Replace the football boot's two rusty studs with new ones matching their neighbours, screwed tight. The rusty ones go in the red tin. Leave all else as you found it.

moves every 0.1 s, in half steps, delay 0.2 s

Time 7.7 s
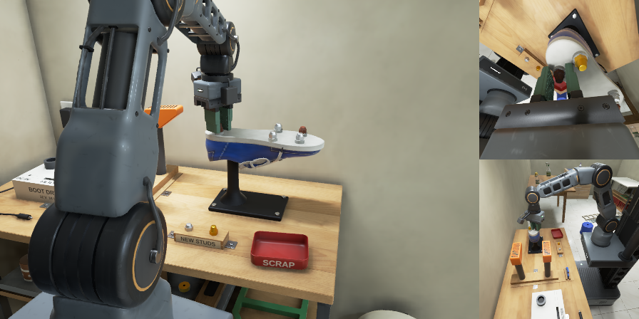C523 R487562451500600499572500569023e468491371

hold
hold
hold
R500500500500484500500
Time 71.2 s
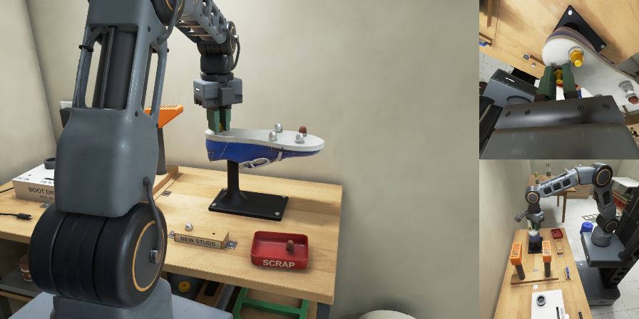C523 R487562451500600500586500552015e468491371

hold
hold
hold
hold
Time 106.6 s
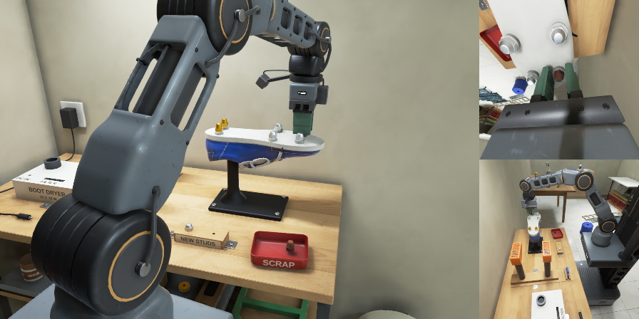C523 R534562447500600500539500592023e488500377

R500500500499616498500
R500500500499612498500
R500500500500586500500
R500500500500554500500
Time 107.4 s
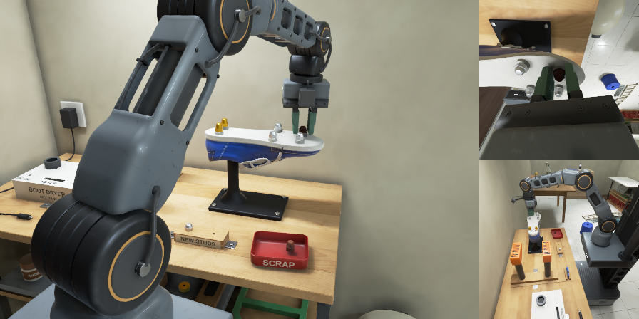C523 R534562447500600500600500493023e488500377

R500500500500500500477
hold
hold
hold
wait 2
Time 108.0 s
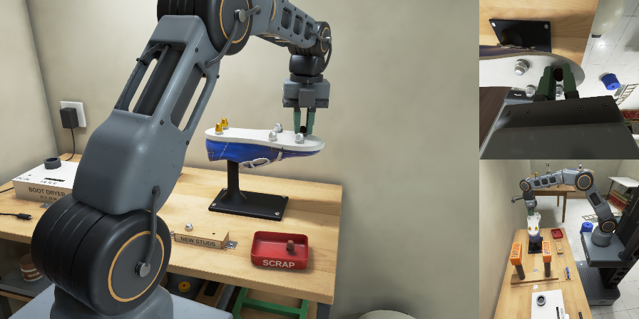C523 R534562447500600500600500493015e488500377

hold
hold
R500500500500472500500
R500500500500442500500
R500500500500414500500
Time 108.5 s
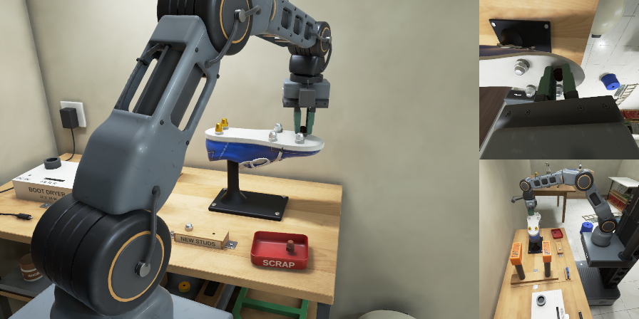C523 R534562447500600500600500494015e488500377

R499500498500394500500
R499500498501384502500
R499500498501382502500
R499500498500384500500
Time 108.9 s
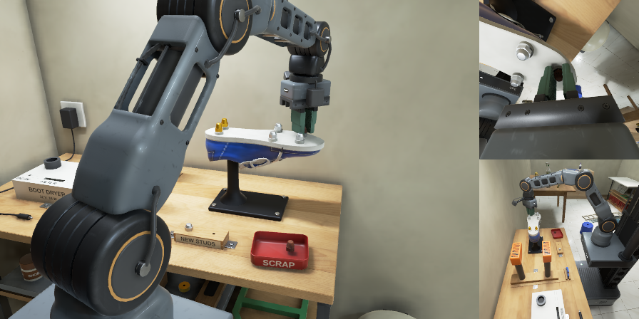C523 R534562447501600500586499551015e488500377

R499500498498384501500
R499500498498382501500
R499500498500382503500
R499500498500382503500
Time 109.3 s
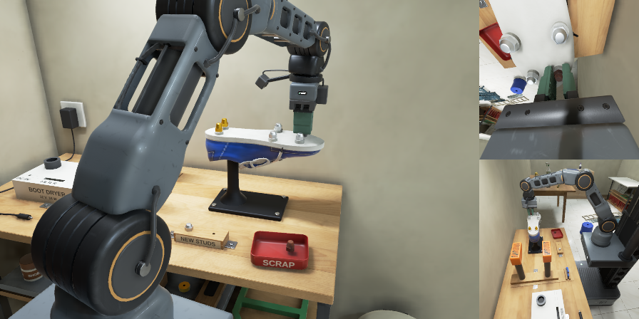C523 R534562447501600500516500599015e488500377

R500498500500382500500
R500498500500382500500
R499498498498382501500
R499498498498382501500
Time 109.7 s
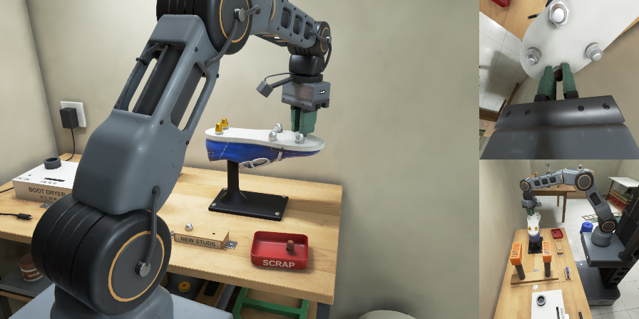C523 R534562447501600500434500575015e488500377

R499498498501382502500
R499498498501382502500
R499498498498384501500
R499498498498384501500
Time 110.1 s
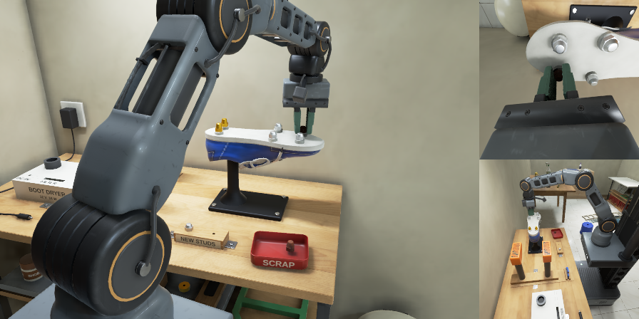C523 R534562447500600501401500486015e488500377

R499498498500382500500
R499498498500382500500
R499498498500382500500
R499498498501382502500
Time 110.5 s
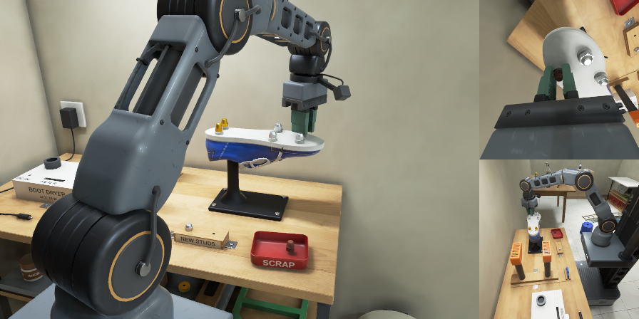C523 R534562447500600500438500421015e488500377

R499498498500388503500
R499498498498414501500
R499498498500444500500
R499498498500472500500
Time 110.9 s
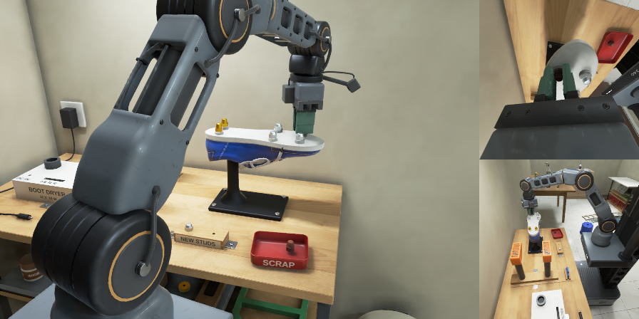C523 R534562447500600500520500402015e488500377

hold
hold
R499498498500502500510
R499498498500502500508
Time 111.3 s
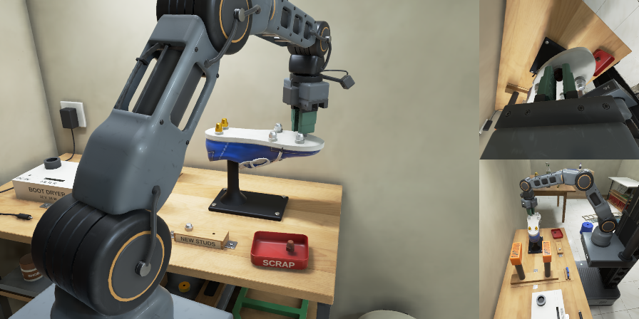C523 R534562447501600500545500411015e488500377

hold
hold
hold
hold
hold
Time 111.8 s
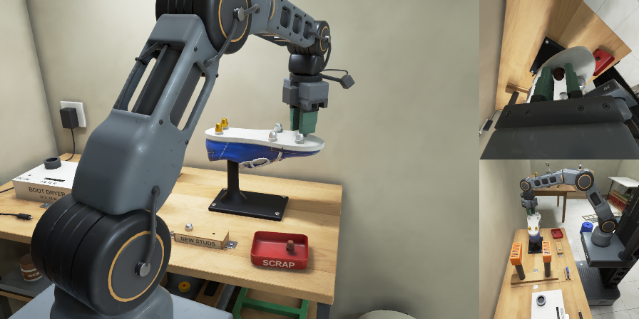C523 R534562447501600500545500411023e487500377

hold
R500500500500526500500
R500500500500558500500
R500500500500586500500
R500500500500606500500
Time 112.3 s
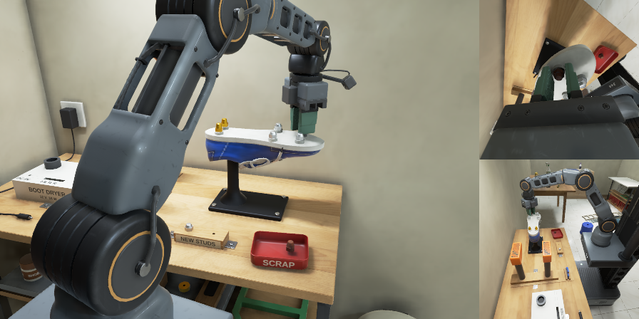C523 R534562447501600500532500405023e487500377

R500500500500616500500
R500500500500616500500
R500500500499618498500
R500500500499618498500
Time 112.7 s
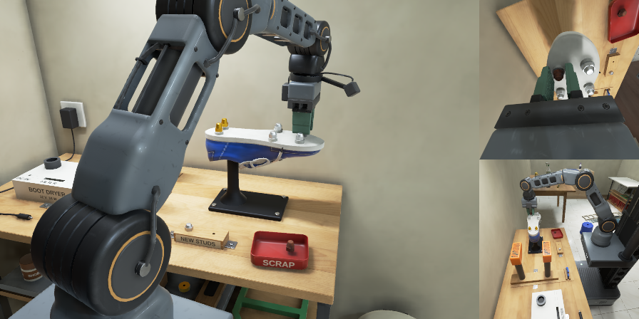C523 R534562447500600500455501410023e488500377

R500500500500618500500
R500500500500618500500
R500500500500618500500
R500500500500616500500
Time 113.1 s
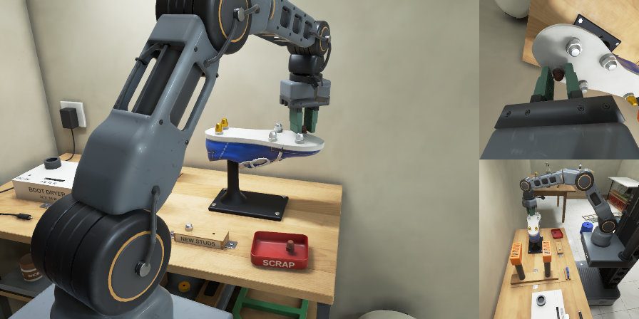C523 R534562447500600500402500478023e487500377

R500500500500618500500
R500500500500616500500
R500500500499618498500
R500500500499616498500
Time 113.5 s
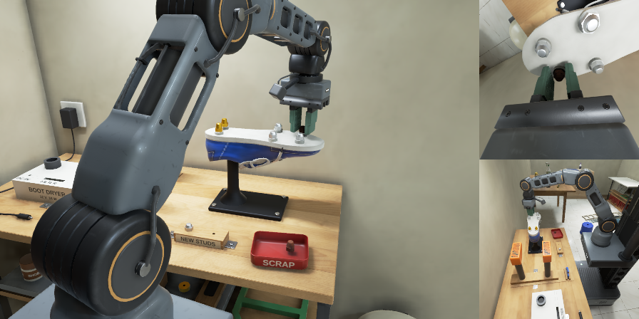C523 R534562447500600500428500569023e488500377

R500500500500618500500
R500500500500618500500
R502500499500618500500
R500500500500618500500
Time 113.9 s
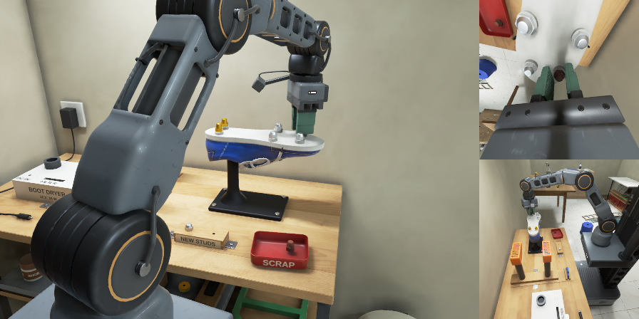C523 R534562447500600500496500600023e488500377

R500500500500618500500
R500500500499616498500
R500500500499616498500
R500500500500612500500
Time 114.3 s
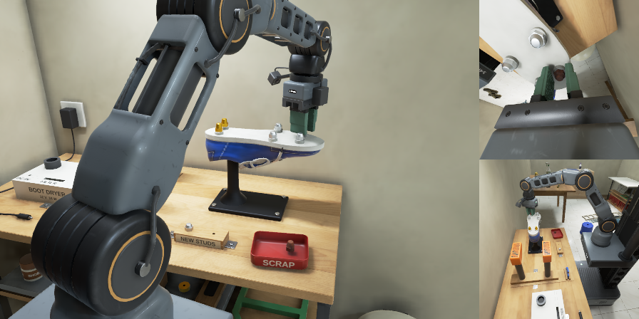C523 R534562447500600500574500567023e488500377

R500500500500588500500
R500500500500554500500
R500500500500526500500
hold
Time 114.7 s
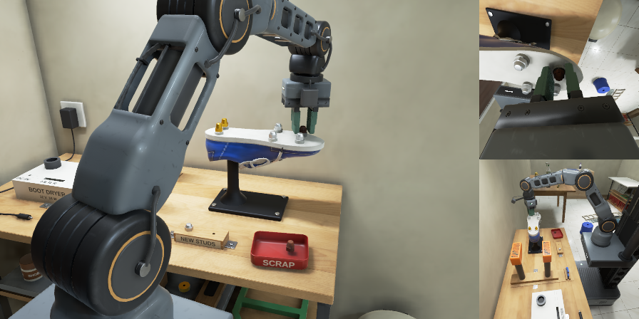C523 R534562447500600500600500501023e488500377

hold
hold
R500500500500500500477
hold
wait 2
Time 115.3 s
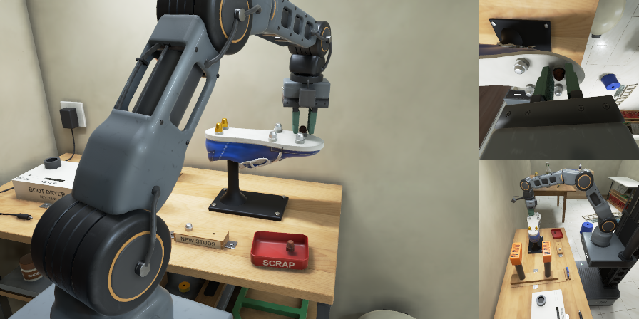C523 R534562447500600500600500494023e488500377

hold
hold
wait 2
R500500500500472500500
R500500500500442500500
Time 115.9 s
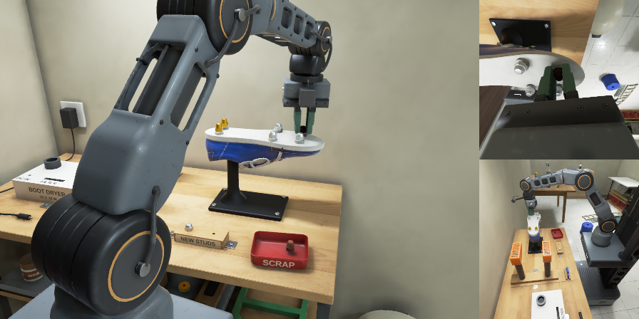C523 R534562447500600500600500494015e488500377

R498500501500414500500
R498498501500394500500
R498498501501386502500
R498498501501384502500
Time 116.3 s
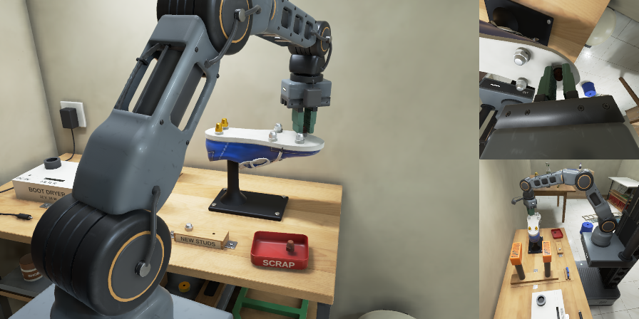C523 R534562447500600500595500532015e488500377

R498498501501382502500
R498498501501382502500
R498498501501382502500
R497498500501382502500
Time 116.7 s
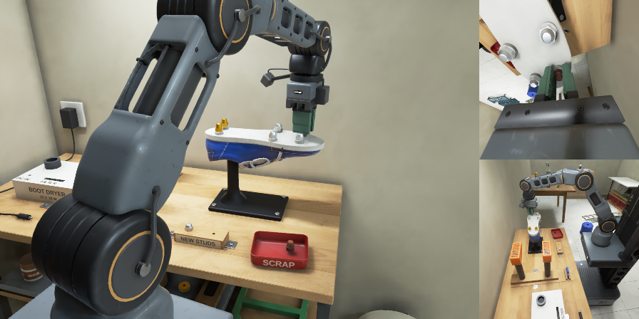C523 R534562447501600500537500593015e488500377

R497498500498384501500
R497498500498384501500
R497498500500382503500
R499498498500382503500
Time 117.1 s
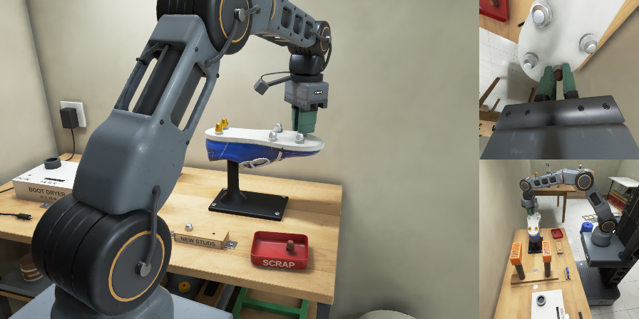C523 R534562447501600500443501582015e488500377

R499498498498382501500
R499498498500382500500
R499498498501382502500
R499498498498384501500
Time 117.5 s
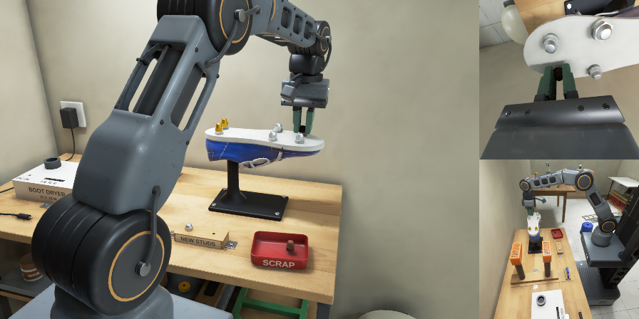C523 R534562448501600500400501508015e488500377

R499498498498382501500
R499498498501384502500
R500498500501382502500
R500498500500382500500
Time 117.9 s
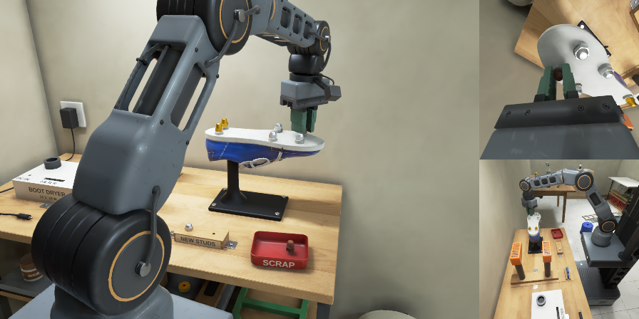C523 R534562447500600500430500428015e488500377

R500498500500384500500
R500498500501388502500
R500498500501414502500
R500498500500446500500
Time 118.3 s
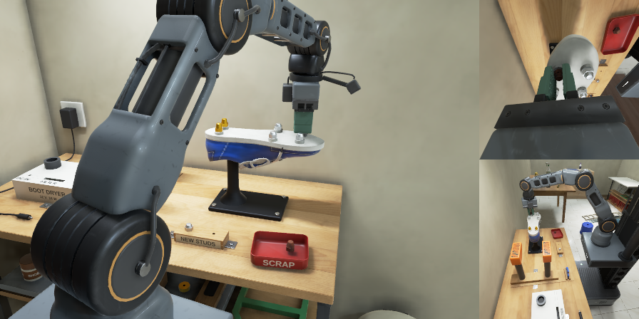C523 R534562447500600500510500401015e488500377

R501498502500474500500
hold
R501498502500498500500
hold
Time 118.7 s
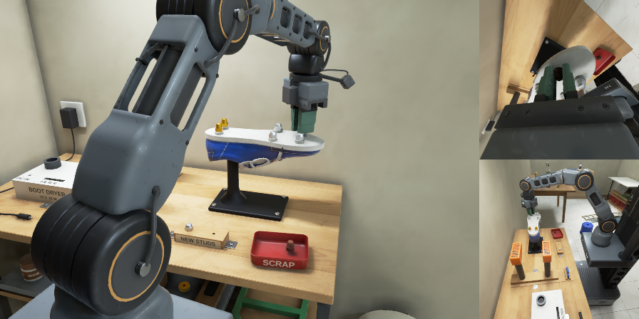C523 R534562447500600500544500410015e488500377

R501498502500500500510
R501498502501502502508
hold
R500498500500502500500
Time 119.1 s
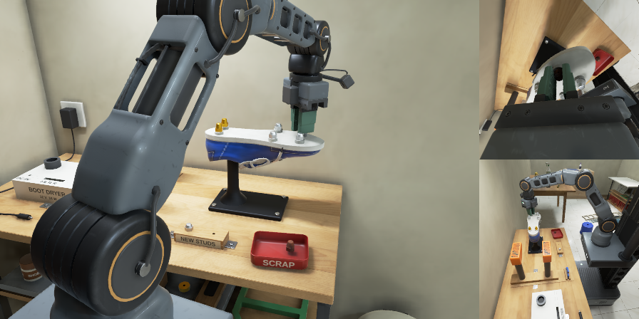C523 R534562447500600500545499411015e488500377

hold
hold
hold
R500502500500526500500
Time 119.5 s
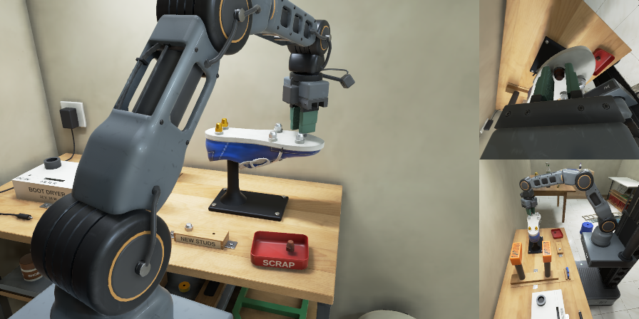C523 R534562447500600500544500410023e488500377

R500502500500558500500
R500500500500588500500
R500500500500606500500
R500500500499614498500
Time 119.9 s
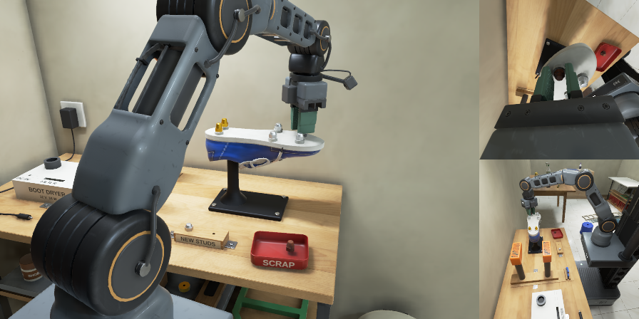C523 R534562447500600500525500403023e488500377

R500500500499616498500
R500500500499618498500
R500498500500618500500
R500500500500616500500
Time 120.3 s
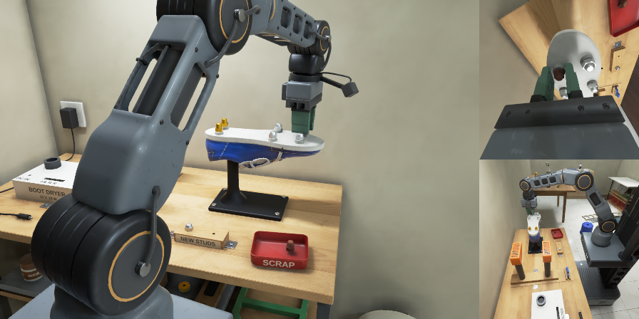C523 R534562447500600500446500416023e488500377

R502500499500618500500
R500500500499618498500
R500500500499620498500
R500500500500618500500
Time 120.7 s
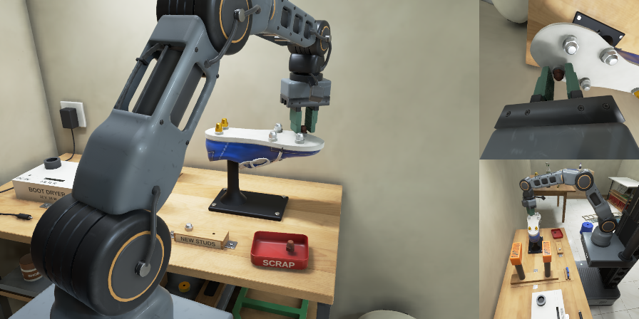C523 R534562447500600500400500499023e488500377

R500500500500616500500
R500500500499618498500
R500500500499618498500
R500500500500616500500
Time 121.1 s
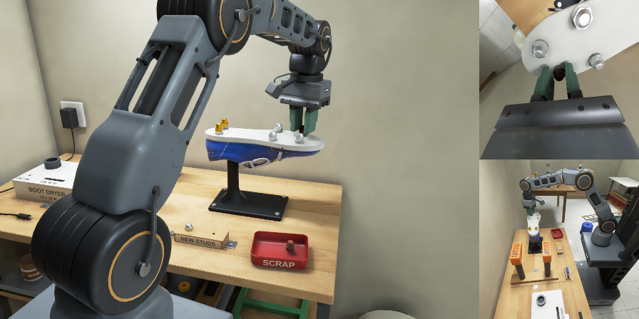C523 R534562447500600500428500569023e488500377

R500498500500616500500
R500500500499618498500
R500500500499616498500
R500500500500618497500
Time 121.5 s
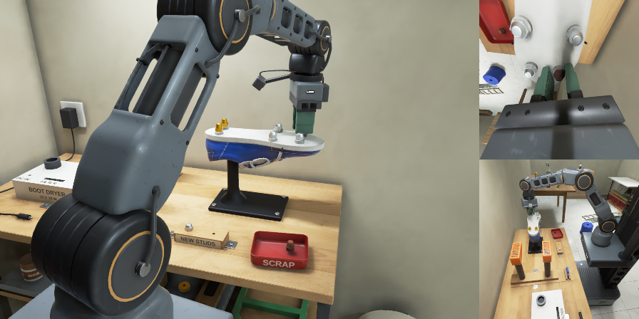C523 R534562447500600500507500600023e488500377

R500500500502618499500
R500500500500618500500
R500500500500612500500
R500500500499586498500
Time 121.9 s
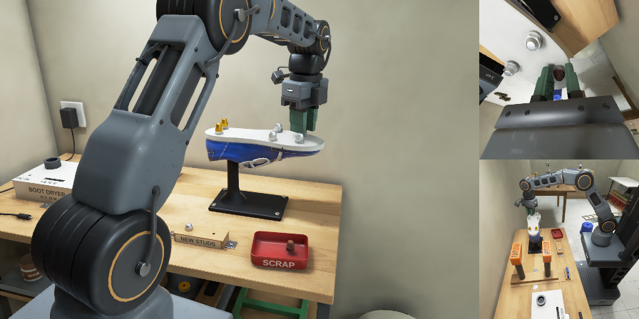C523 R534562447500600500581500558023e488500377

R500500500500554500500
R500500500500526500500
R500500500500510500500
hold
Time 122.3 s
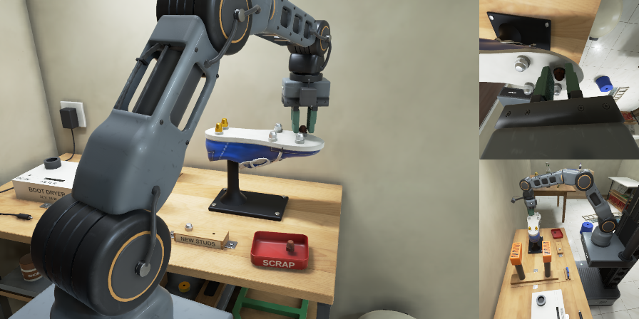C523 R534562447500600500600500498023e488500377

R500500500
R500500500500498500477
hold
hold
